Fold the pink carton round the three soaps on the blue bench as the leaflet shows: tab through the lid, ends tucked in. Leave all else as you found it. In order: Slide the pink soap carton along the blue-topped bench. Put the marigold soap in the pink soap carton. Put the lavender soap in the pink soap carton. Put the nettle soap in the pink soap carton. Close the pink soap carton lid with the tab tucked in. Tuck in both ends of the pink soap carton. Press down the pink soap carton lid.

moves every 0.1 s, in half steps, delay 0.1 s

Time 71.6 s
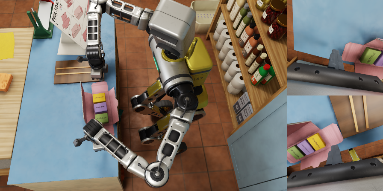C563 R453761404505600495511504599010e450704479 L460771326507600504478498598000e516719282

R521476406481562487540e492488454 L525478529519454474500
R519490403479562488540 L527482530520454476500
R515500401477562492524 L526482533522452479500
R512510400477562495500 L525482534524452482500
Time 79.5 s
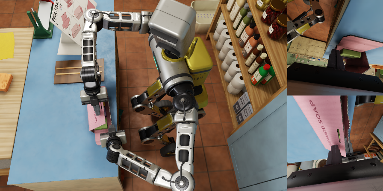C563 R455757356507591459598501519000e447704450 L468776348485564575402499481001e540725276

R532526507
R520516503
hold
hold
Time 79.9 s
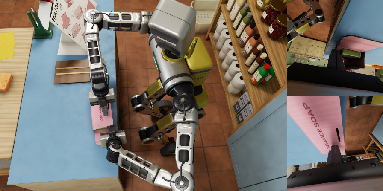C563 R462762357508591459598500519000e446706451 L468776348485564575402499481001e540725276

hold
R503508500
R506514501
R506516501
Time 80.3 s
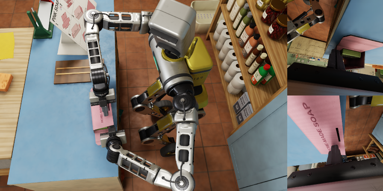C563 R462762357508591459598500519000e446706451 L468776348485564575402499481001e540725276

R503514500
R497508500
R494508499
R492508499
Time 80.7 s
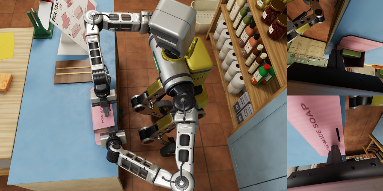C563 R463764357508591459598500519000e446707451 L468776348485564575402499481001e540725276

R489508498 L500506500
R489508498
R490508497
R496506498
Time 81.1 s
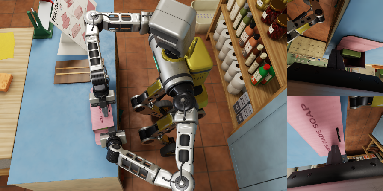C563 R461765357508591459598500519000e446708451 L468776348485564575402500481001e540726276

R500510500
R503514500
R502514499
R500510500
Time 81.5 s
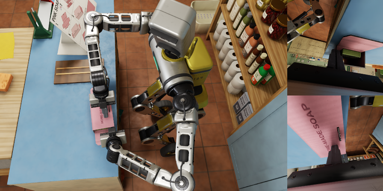C563 R461767357508591459598500519000e446708450 L468776348485564575402500481001e540726276

hold
hold
L500504500
L500502500499500498513
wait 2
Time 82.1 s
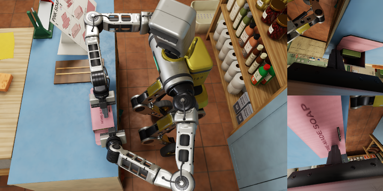C563 R461767357508591458598500519000e446709451 L468776348485564575402500481013e540726276

hold
L500498497
L503488483
L505476469
R500504500 L507468458
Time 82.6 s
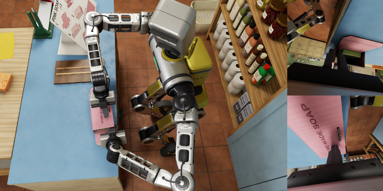C563 R461767357508591458598500519000e446709451 L469775346485565575402500480014e541725276

R500500500 L508468457
R500494500 L507474465
R500488500 L504482478
L500490490
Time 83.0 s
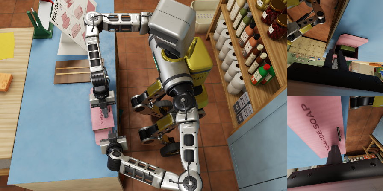C563 R461767357508591459598500519000e446708450 L470768338485565575402500480014e547722276

L500498497
R500498500
hold
hold
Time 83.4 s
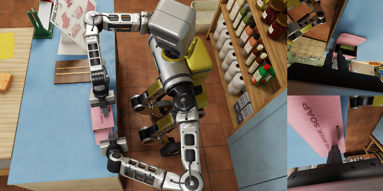C563 R461765357508591459598500519000e446708451 L470767337485565575402500481014e547721276

hold
hold
L500502500
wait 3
R500476500 L499498496487526499486
